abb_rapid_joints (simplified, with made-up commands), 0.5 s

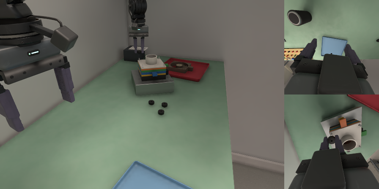R joints 96 38 -129 100 -54 -1 -153, 461 -250 187, 0 0 -100, -84 -55 0, 24. L joints -60 87 44 139 -80 -14 135, 251 390 269, 0 0 -100, 0 -100 0, 94. Torso joints 744. Base. Camera -56 527 453, 47 -73 -50, -84 -54 -2
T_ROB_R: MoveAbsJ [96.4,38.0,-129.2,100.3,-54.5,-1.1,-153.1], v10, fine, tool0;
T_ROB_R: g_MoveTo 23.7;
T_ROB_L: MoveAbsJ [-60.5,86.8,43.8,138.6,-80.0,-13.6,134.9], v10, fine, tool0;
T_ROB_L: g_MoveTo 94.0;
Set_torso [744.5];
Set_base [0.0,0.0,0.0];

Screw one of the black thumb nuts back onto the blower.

T_ROB_R: MoveAbsJ [93.6,36.8,-129.6,97.9,-52.6,-2.1,-153.9], v50, fine, tool0;
T_ROB_R: g_MoveTo 0.0;
Set_base [-0.2,0.2,0.0];
